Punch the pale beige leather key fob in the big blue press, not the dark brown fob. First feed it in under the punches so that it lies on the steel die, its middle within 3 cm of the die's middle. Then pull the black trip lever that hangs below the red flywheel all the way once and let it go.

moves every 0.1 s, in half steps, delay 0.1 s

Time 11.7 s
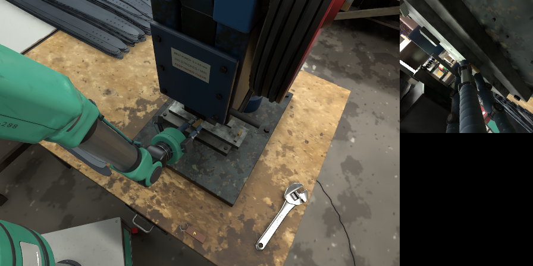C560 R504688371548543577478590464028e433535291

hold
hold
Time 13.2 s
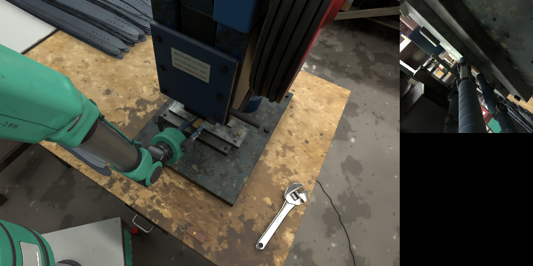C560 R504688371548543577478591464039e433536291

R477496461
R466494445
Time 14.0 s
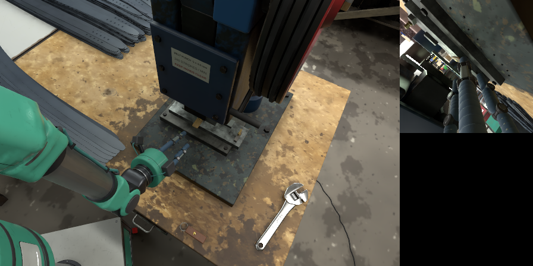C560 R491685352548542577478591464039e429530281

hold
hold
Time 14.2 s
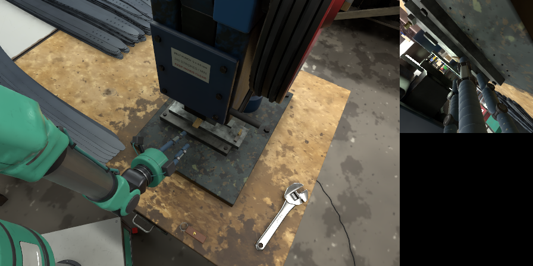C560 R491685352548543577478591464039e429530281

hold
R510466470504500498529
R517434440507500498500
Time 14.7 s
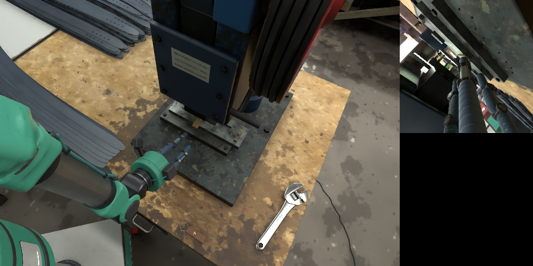C560 R493679346549540578478592466039e427525275

R535416439506500495500
R543414445505500496500
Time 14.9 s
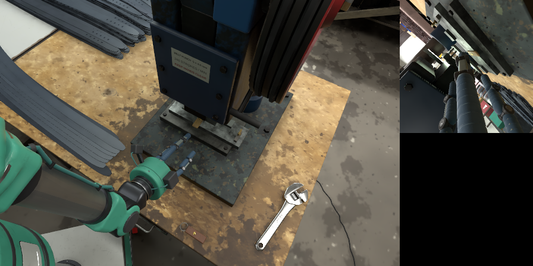C560 R495672340549538578480592468058e425520268

R552414456505500496500
R559412464506500495500
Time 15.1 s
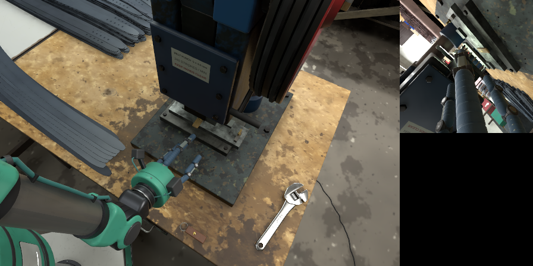C560 R500662333550535579481594470068e422515263

R562412466508500496500
R565412469507500498500
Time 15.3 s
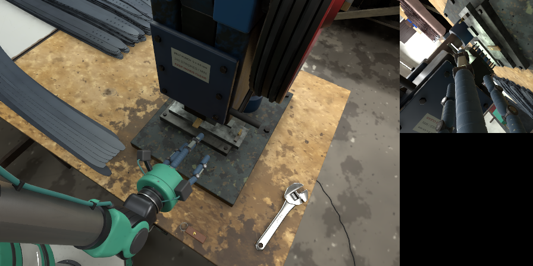C560 R506653329550533580483594472068e420511259

R565414469505500496500
R565418473505500496500
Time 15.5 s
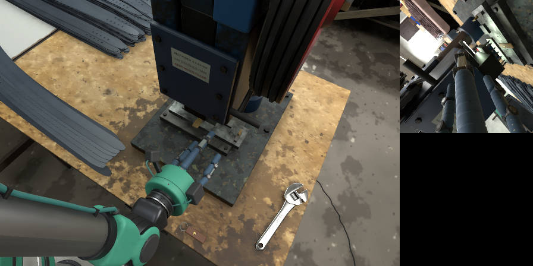C560 R512644325550530581484595474068e418507256

R558432486505500496500
R553448499
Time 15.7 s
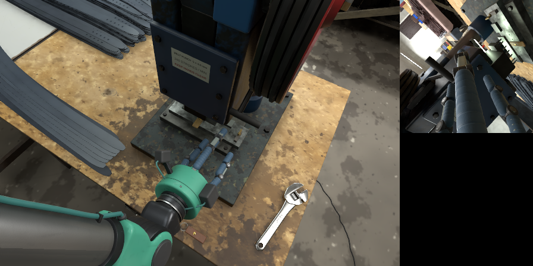C560 R519635322551528581485596476068e417504254

R546470519
R541486535501500498500
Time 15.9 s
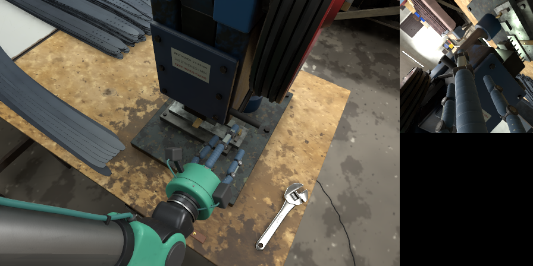C560 R523630322551527582485596477068e417503253

R536502546
R532506551
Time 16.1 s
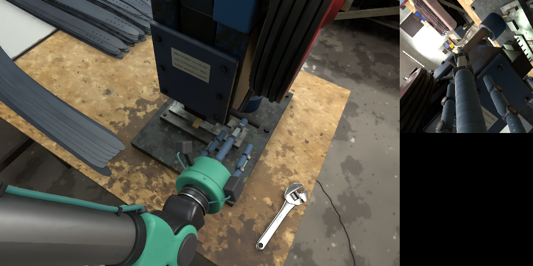C560 R529628325551527582486596477068e419503255

R531508553
R530510550
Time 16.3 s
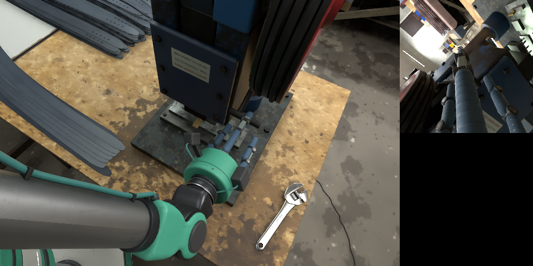C560 R532628331550526582486596478068e422505257

R519506531
hold
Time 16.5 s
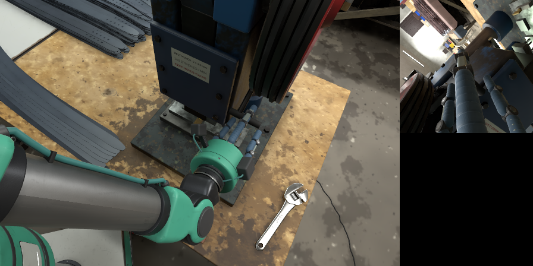C560 R536629336551526582486596478068e425507260

hold
hold
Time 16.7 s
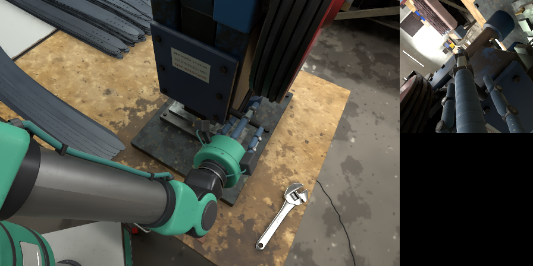C560 R537630338551526582486596478068e425507260

R500500500
hold
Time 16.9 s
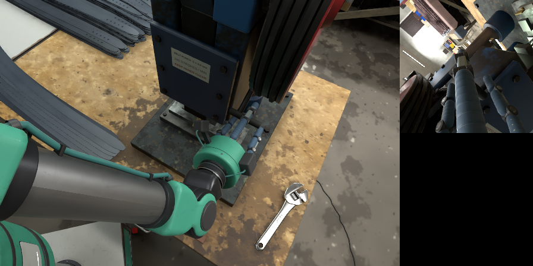C560 R537630338551526582486596478068e425507260

R500500500500500500460
R500500500500500500460
R500500500500500500460
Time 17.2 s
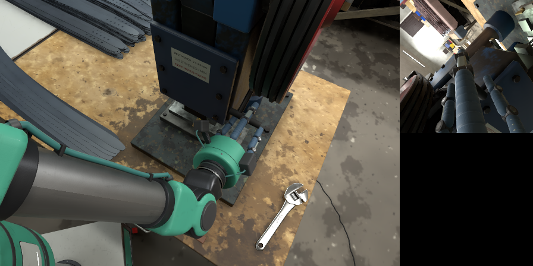C560 R537630338551526582486596478068e425507260

hold
R500500500500500500463
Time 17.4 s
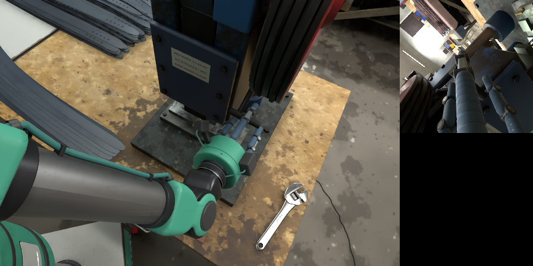C560 R537630338551526582486597478055e425507260

hold
R500498500
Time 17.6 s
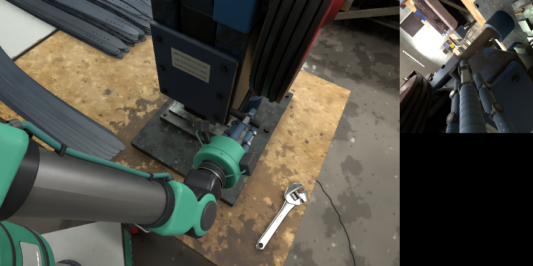C560 R537630338551526582486596478028e425507260

hold
R504504505505500496500
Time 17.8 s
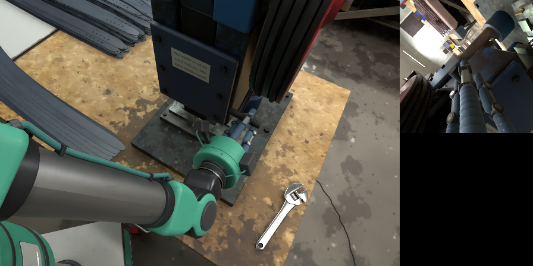C560 R537630338551526582486596478028e425507260

R508516516514500491500
R515528526523500485500
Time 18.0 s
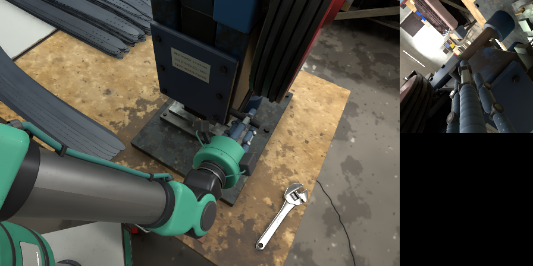C560 R537630338551525582487597479027e426508260

R521532533526500485500
R519530531523500485500
